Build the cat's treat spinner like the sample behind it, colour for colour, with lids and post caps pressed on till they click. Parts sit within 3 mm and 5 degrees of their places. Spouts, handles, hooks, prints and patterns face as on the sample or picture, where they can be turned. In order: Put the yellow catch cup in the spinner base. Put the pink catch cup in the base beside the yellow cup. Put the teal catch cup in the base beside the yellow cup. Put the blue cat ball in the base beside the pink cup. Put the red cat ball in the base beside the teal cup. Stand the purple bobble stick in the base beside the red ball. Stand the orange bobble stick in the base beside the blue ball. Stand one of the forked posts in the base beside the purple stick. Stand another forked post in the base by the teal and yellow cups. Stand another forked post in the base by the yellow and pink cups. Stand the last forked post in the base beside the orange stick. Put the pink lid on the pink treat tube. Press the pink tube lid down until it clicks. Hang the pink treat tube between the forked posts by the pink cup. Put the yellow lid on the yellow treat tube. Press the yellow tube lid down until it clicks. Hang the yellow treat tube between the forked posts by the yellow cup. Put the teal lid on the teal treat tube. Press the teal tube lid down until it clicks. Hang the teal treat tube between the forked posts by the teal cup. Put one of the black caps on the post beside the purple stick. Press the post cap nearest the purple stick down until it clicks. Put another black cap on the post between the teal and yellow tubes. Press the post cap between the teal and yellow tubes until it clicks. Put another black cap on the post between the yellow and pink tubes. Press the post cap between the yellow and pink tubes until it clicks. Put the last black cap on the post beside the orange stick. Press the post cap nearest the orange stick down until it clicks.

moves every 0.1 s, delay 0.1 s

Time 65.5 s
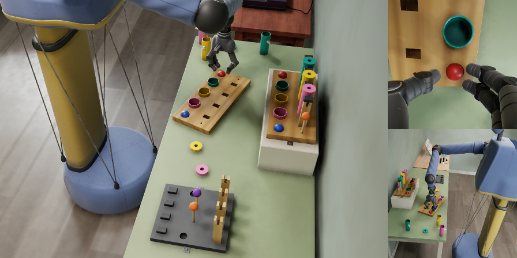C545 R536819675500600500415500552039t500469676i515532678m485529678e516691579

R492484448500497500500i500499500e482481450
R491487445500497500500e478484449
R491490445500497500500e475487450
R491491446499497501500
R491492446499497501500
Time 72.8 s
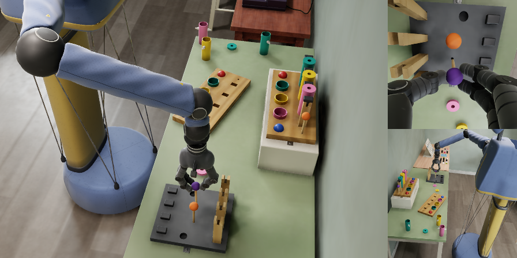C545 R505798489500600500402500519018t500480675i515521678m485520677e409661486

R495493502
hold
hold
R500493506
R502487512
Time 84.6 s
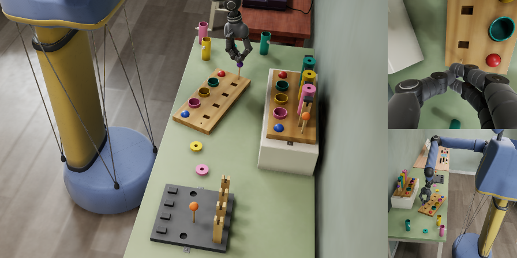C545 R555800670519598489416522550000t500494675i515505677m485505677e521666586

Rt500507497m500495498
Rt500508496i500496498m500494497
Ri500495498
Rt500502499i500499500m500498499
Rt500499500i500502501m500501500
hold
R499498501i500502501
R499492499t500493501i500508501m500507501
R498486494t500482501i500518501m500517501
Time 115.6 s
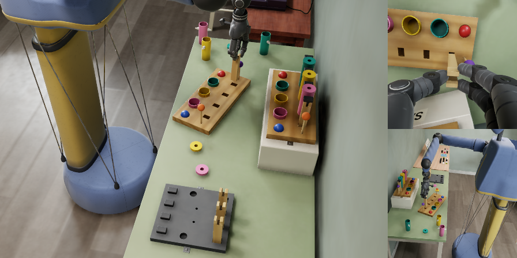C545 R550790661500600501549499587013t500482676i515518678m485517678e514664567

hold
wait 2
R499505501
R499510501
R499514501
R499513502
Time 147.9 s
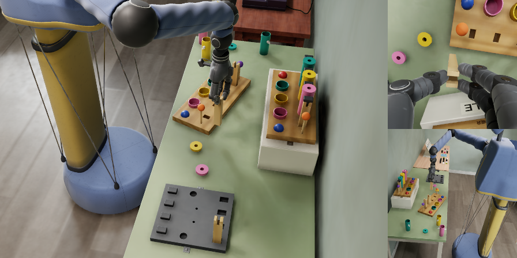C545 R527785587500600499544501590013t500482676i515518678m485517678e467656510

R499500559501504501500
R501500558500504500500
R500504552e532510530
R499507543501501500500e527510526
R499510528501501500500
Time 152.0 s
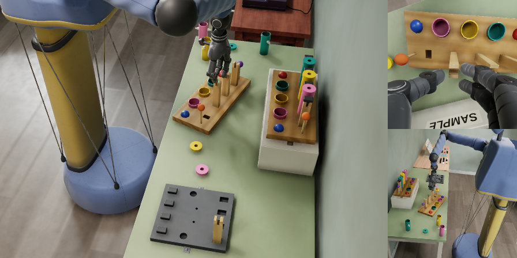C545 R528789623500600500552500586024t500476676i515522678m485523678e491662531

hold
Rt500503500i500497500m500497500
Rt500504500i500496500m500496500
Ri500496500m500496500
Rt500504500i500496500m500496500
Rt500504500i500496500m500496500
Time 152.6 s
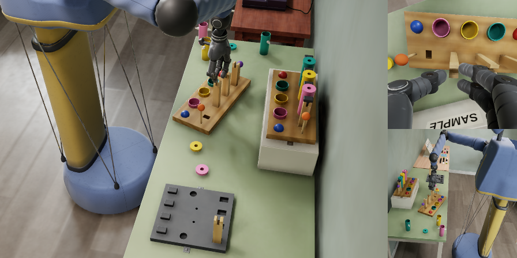C545 R528789623500600500552500586016t500480676i515518678m485519678e491662531

Ri500496500m500496500
Rt500504500i500496500m500496500
Rt500504500i500496500m500496500
Ri500496500m500496500
Rt500504500i500496500m500496500
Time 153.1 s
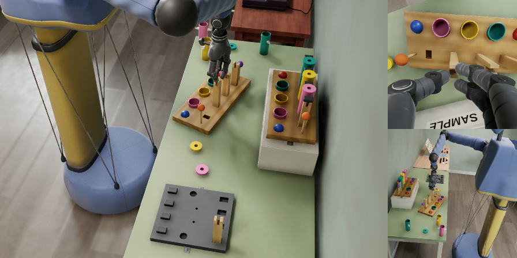C545 R528789623500600500552500586005t500485676i515513678m485514678e491662531

Rt500504500i500496500m500496500
Ri500496500m500496500
Rt500504500i500496500m500496500
R499503501t500501500i500499500m500499500
R499507501t500506498i500495498m500495498
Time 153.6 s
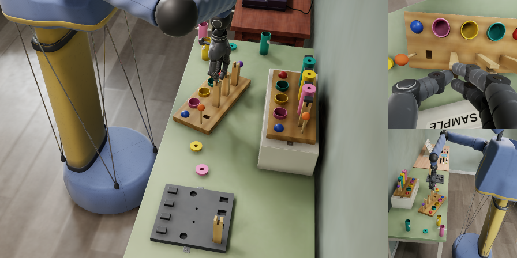C545 R527790623500600500552500586000t500491676i515508678m485508678e491663531

R498510502t500511495i500491496m500491496
R499510502t500513494i500490496m500490496e501505501
R499511502t500509496i500493497m500493497
R499514501t500511494i500493497m500493497
R499517501
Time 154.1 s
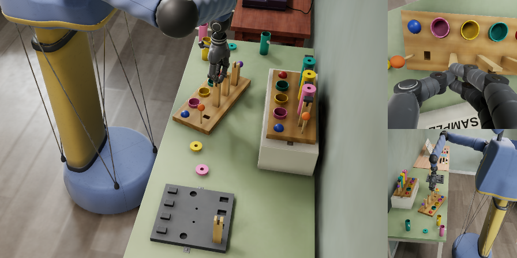C545 R527794623500600500552500586000t500492675i515503675m485504675e491665532

R499519500t500512494
R499520501i500495499
R499519501
R498516501
hold
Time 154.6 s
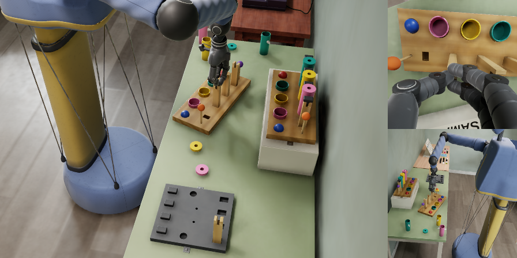C545 R528797623500600500552500586000t500491675i515502673m485502674e492667533

hold
hold
R498508499t500510496i500498501m500498501
R498500498t500499499i500509503m500509503
R498488493t500486501i500519504m500519504
R498477485t500481501i500518503m500523503e487483484
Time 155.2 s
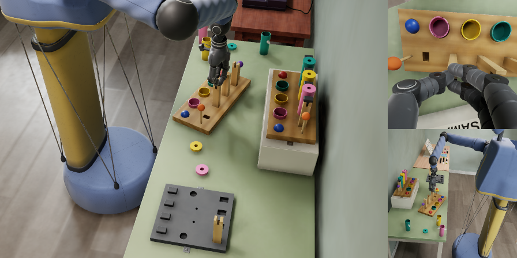C545 R528796623500600500552500586000t500492675i515505675m485505675e491666531

R497474469500498499500t500483502i500518502e476478475
R496481455500497499500
R496490446500497500500
R498493444499497500500
R499496444499496501500e462492469
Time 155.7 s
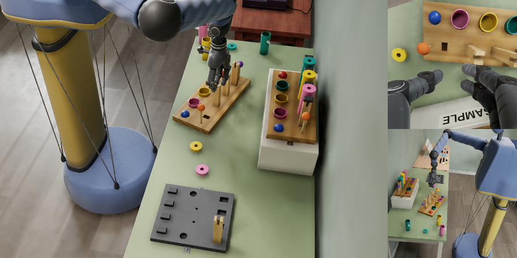C545 R526788602501600501548499587030t500473677i515526678m485526678e474659515

R499497446499496501500e463492472
R499497445499496500500e462495474
R498497445499496500500e463498476
R498497445500497500500e463498478
R499496444500497500500e463497479
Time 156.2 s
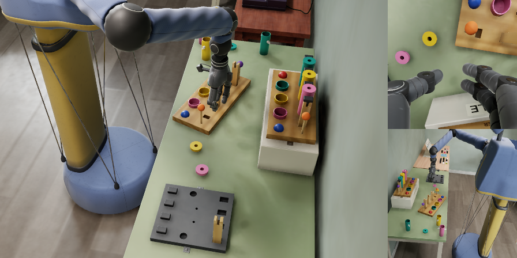C545 R526787575500600500542500591031t500473677i515526678m485526678e458656505

R498498445499497500500e466500482
R498496445499496500500e469498485
R498498446499496500500e473499488
R498497445499497500500e474499489
R498496445499497499500e473499489
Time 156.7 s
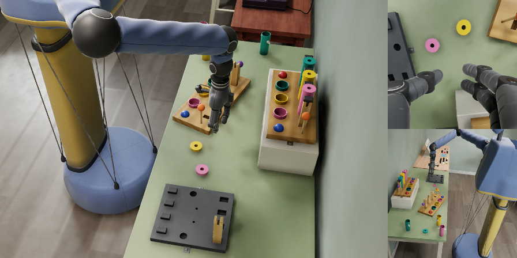C545 R525786546500600501537499593031t500473677i515526678m485526678e441655496

R498497445499496499500e476500491
R498497444499496500500e481501493
R498497445499497500500e485501495
R499496445499497500500
R498497446499496500500
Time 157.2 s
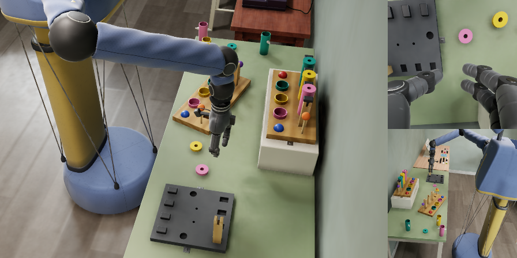C545 R524785513500600501530499595031t500473677i515526678m485526678e427654491

R498496445499496499500
R497497445499497499500e493500498
R497497445499497500500
R499497445498496500500
R499500446498496500500
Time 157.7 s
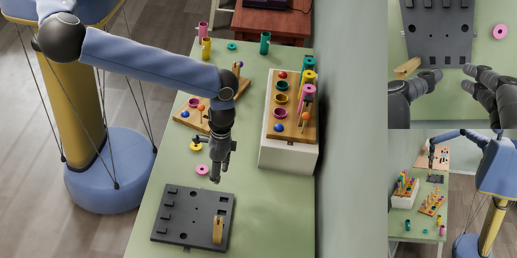C545 R523784484500600501524499597031t500473677i515526678m485526678e424654490

R498502448499497500500e511504503
R498504454499498500500
R499506461
R498509476e508517501
R499509488e506517500
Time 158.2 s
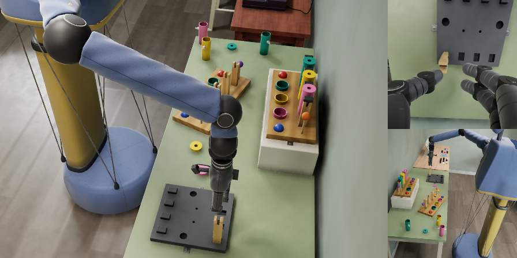C545 R523787461500600501520499598031t500473677i515526678m485526678e427655491

R498506497e505513501
hold
hold
hold
hold
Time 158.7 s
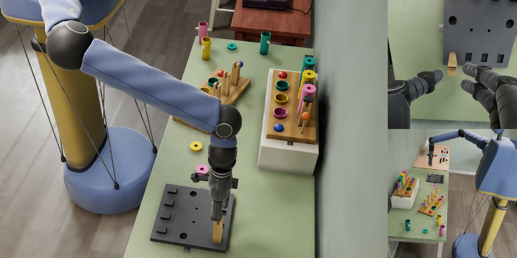C545 R522790457500600500520500598031t500473677i515526678m485526678e427659491

R499499501500499500500
R500501501
R500505501
R500511501
R499517501500499500500
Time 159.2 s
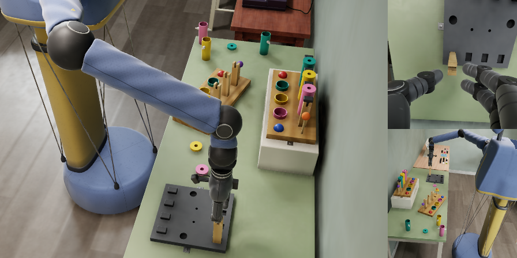C545 R523791457500600500519500598031t500473677i515526678m485526678e428660491

R499520501
R499517501
R499513501
R499508502
R499505502
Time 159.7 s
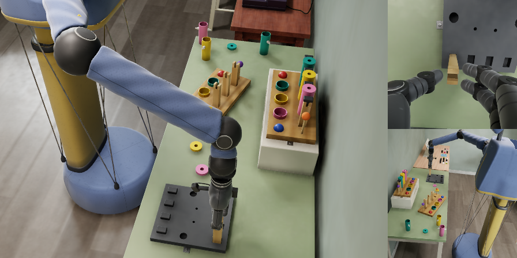C545 R523801456500600500518500598031t500473677i515526678m485526678e431665492

hold
hold
hold
Rt500509500i500492500m500492500
Rt500502499i500499500m500499500
Rt500507498i500495499m500496499
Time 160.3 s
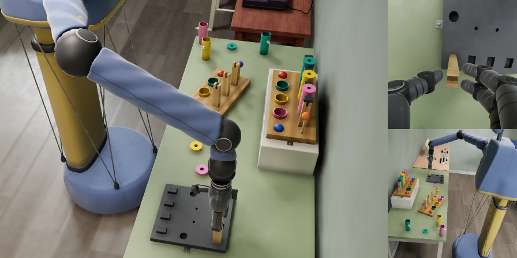C545 R523802457500600500518500598028t500474677i515525678m485525678e431665492

Rt500505500i500495500m500495500
Rt500504500i500495500m500496500
Rt500503501m500497501
Rt500501500i500499500m500499500
Rt500506497i500496498m500496498
Rt500512495i500491497m500492497
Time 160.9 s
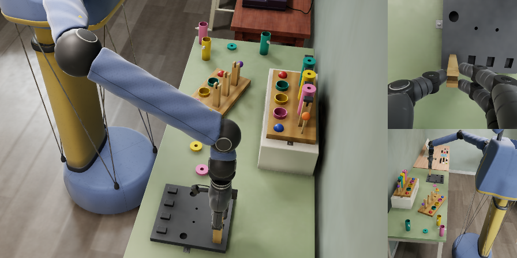C545 R523802457500600500518500598016t500481677i515519678m485520678e431665492

Rt500514494i500489496m500490496
hold
hold
R499492501m500490497
R499485502
R499479503
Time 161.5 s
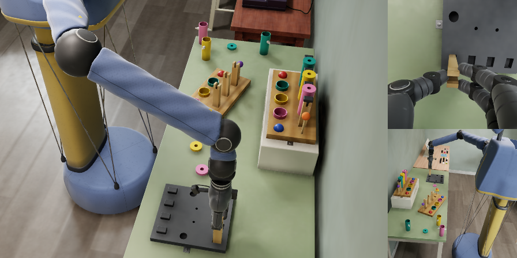C545 R523801456500600500518500598013t500483676i515518678m485518677e430664491

R499475506
R499471517
R498468531500501500500
R497468543500502500500e489484497
R496470550500503500500
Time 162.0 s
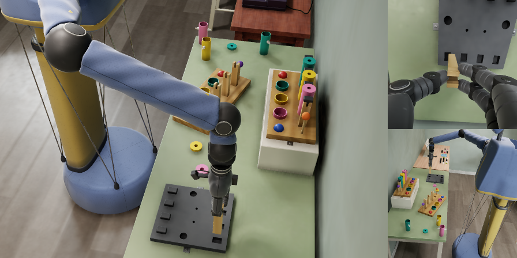C545 R522789463501600500519500598013t500483676i515518678m485518678e425660490

R497471553501504500500
R497474554501504501500
R497475555501504501500
R497476556501503501500e501492501
R497475556501503500500e503489502
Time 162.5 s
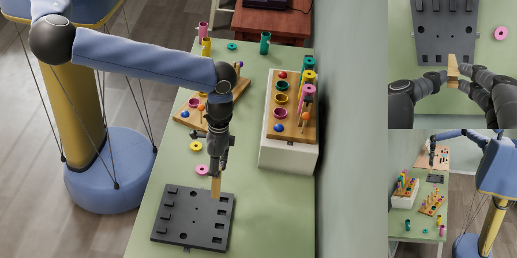C545 R521774492501600499526501597013t500483676i515518678m485518678e418653488

R497474555501504501500
R497474555501504501500
R497475555501503501500e510483504
R497476555501503500500e513479506
R497475555501504500500e513480506
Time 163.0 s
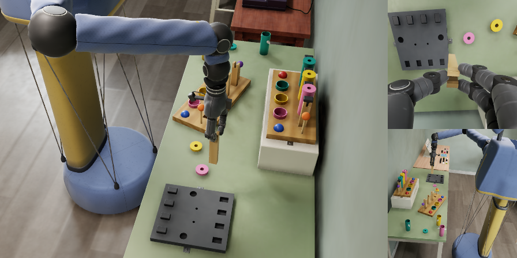C545 R520763517501600499531501595013t500483676i515518678m485518678e420647489

R497476555502504501500e518477509
R497475556502504501500e519476510
R497475556501504501500e520481510
R497476556501503501500e521484510
R498475555501503500500e523473515
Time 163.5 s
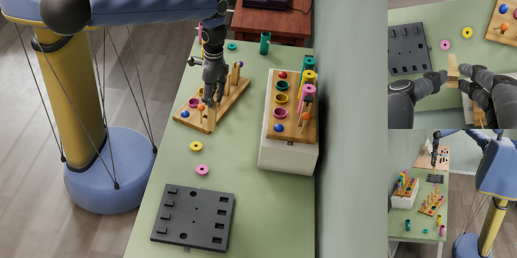C545 R519751545501600500538500593013t500483676i515518678m485518678e429635494

R497475555501504500500e523469517
R496475555501504501500
R497476556501503501500
R497482557501503500500e528486518
R497491557501504500500
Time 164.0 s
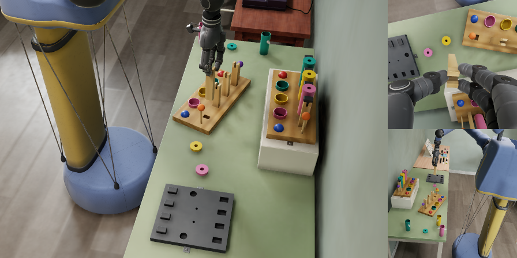C545 R518739573501600500543500590013t500483676i515518678m485518678e442622503

R497508554501504500500
R497526548501503501500
R498540537501503501500e535522514
R499549528501503500500e530529510
R498554519e524534506
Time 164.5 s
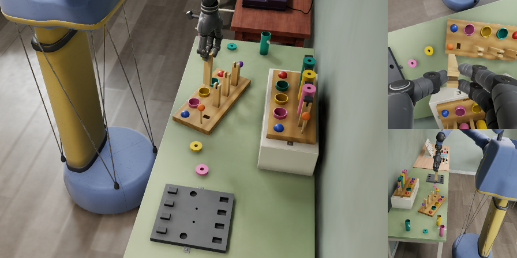C545 R517749599500600500549500587013t500483676i515518678m485518678e465626515

R498556514e520539503
R499556509e518539504
R499556507
R499551504e508546498
R499543502e503541496
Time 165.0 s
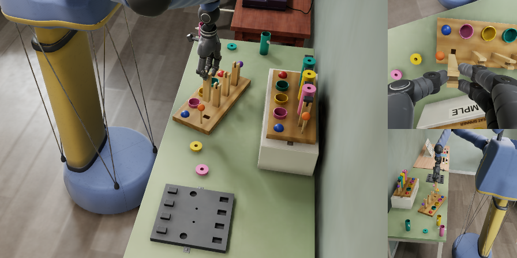C545 R516776605500600500550500587013t500483676i515518678m485518678e475641518

R499530501e500528496
R499519501e500515498
R500508502
hold
hold
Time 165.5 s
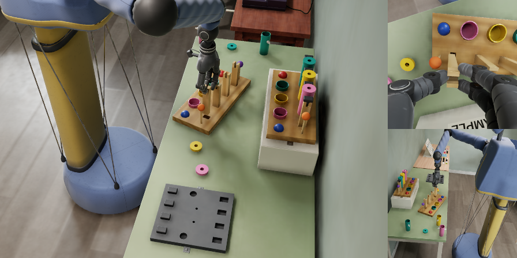C545 R516791605501600501550499587013t500483676i515518678m485518678e477654519

hold
R500504500501501499500
R500510499502501499500
R500513499502501499500
R500511500502500499500
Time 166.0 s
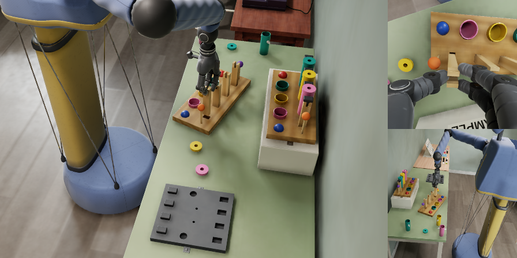C545 R517793605501600502551498586013t500483676i515518678m485518678e476656518

R499506501
hold
hold
R499501503
R498504503
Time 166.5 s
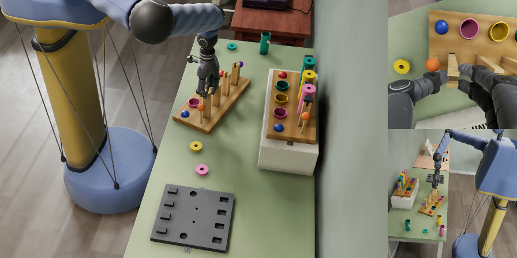C545 R517796605502600504551496586013t500483676i515518678m485518678e475658516

R498506503
R499505502
R499506501
R499508501t500511496i500489496m500489496
hold
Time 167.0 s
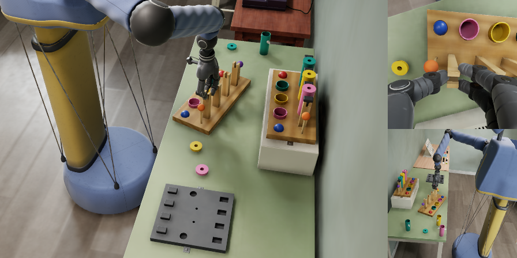C545 R516799605502600504551496586012t500483675i515518678m485518677e475661517

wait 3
R500500500t500506498i500494498m500495498
R500499500t500501500i500499500m500499500
Rt500499500i500501500m500501500
R499498501t500497500i500503500m500503500
R499494501
R499488501e500492499
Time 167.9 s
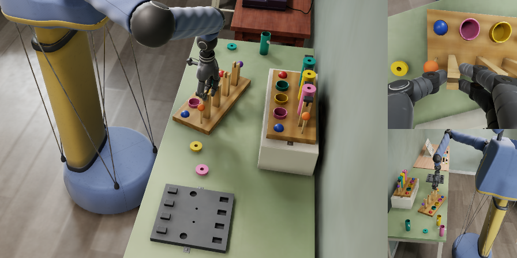C545 R516799605502600504551496586016t500481676i515520678m485520678e475661517

R499481501498501501500t500498500e501486501
R498477502497501502500t500497500i500501500m500501500e504484504
R498480502e503487504
R499485501498500501500m500501500
Rt500499501m500501501
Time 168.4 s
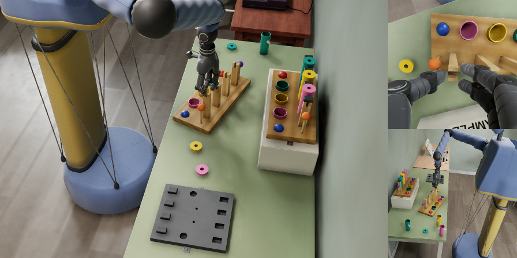C545 R516791605501600501551498586022t500477676i515522678m485522677e477654518

Rt500499501
Ri500501500
hold
hold
R499498502
hold
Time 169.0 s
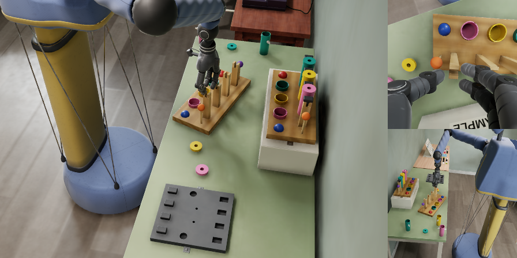C545 R516790605500600500551500586024t500476677i515523678m485523678e477653519

R500498502
R500499502
hold
R499499502
hold
Rt500505500i500496501m500494500
hold
Rt500505500i500495500m500494500
Rt500505500i500494500m500494500
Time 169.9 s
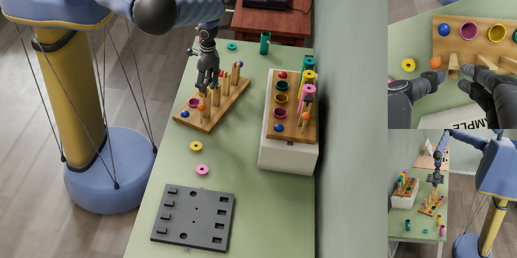C545 R516789605500600500551500586017t500480677i515520679m485518679e477653519

Rt500505500i500494500m500494500
Rt500505500i500494500m500494500
Rt500505500i500494500m500494500
Rt500505500i500494500m500494500
Rt500505500i500494500
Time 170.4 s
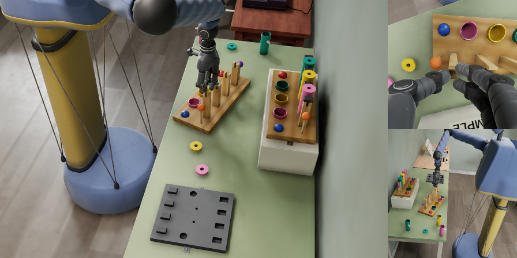C545 R516789605500600500551500586002t500487677i515512679m485510679e477653519

Rt500502499i500498499m500497499
R499501501t500506497i500494497m500494497
R499505500t500511495i500491496m500491496
R500509499t500514494i500489495m500489495
R501510500t500510496i500493497m500492497
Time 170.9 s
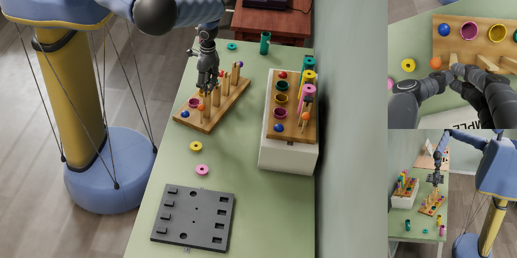C545 R516791605500600500551500586000t500493675i515505677m485504677e477655519

R501510501t500503499i500498500m500497499
R500513502t500502499i500500501
R499517502i500499500m500499500
R499519501t500505498m500499500
R498521500t500506498i500500501
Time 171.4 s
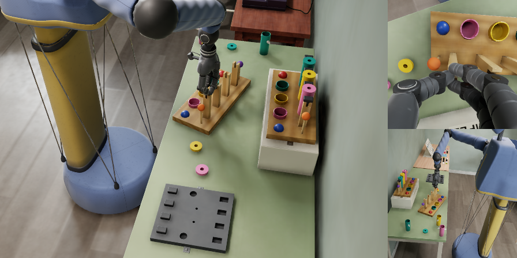C545 R517794605500600500551500586000t500492675i515503675m485502675e478657519

R498520500t500507498i500500501m500498501e502512499
R498518500t500508497i500500501m500498501
Rt500509496i500499501m500498501
Rt500510496m500498501
Rt500511495i500499501m500497500
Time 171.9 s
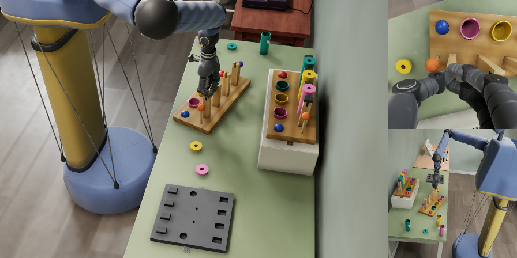C545 R517797605500600500551500586000t500490676i515501673m485500674e479658520

Rt500512495i500498501
R497514499
R497508499t500514495i500497501m500496500
R497498499
R498484499t500514494i500496500m500495499
R498472501i500495498m500493498e492482494
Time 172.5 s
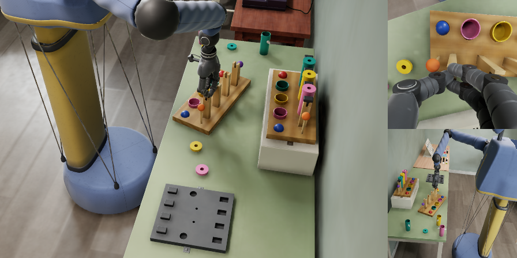C545 R517796605500600500551500586000t500492676i515502675m485501675e479658520

R498463502t500509495i500496498m500495498e492476495
R497468503500500500500e493480496
R499477502m500496498e494487496
R499488501t500511495i500495498m500495497e496494497
Rt500512494i500494498m500494497
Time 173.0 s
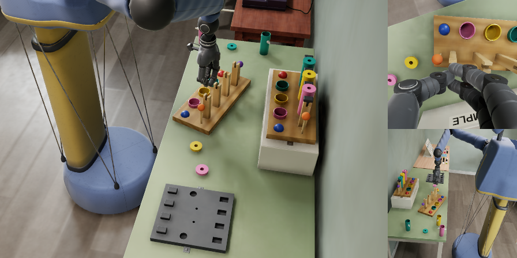C545 R516782605501600501552499586000t500492676i515503676m485502676e476648518

hold
Rt500507497i500498499m500497499
Rt500501499i500503501m500502501
Rt500500499m500503502
Rt500500499i500503501m500503501
hold
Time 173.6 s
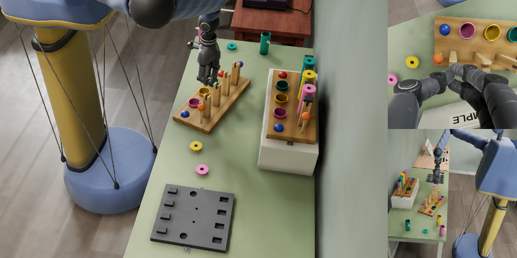C545 R516781605500600501552499586000t500491676i515505676m485504677e475648518

hold
Rt500501500
hold
Ri500500501m500499500
Rt500501500 B500501500
Rt500502500i500499500 B498507500
B494519500
B490533500
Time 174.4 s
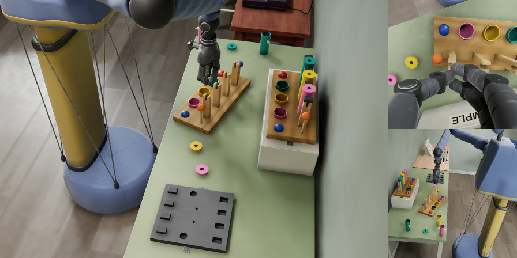C545 R517782606500600501552499586000t500492676i515506677m485505677e476648519

B487546500
Rt500501499 B484555501
R500499503 B482560501
B482560501
B484557500
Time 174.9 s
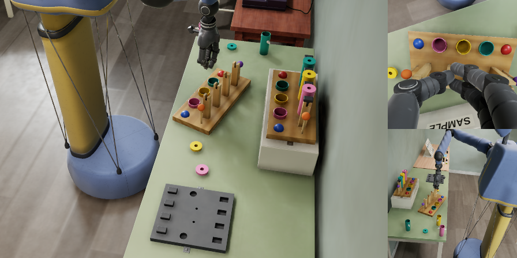C545 R517781638500600500551500586000t500492676i515506677m485505677e476648551

B485551500
B488541500
B492528501
B496515501
hold
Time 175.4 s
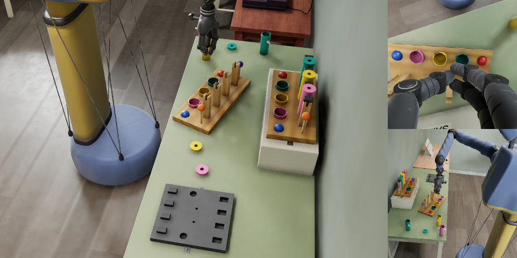C545 R517781657500600500551500586000t500492676i515506677m485505677e476648568

hold
hold
hold
hold
hold
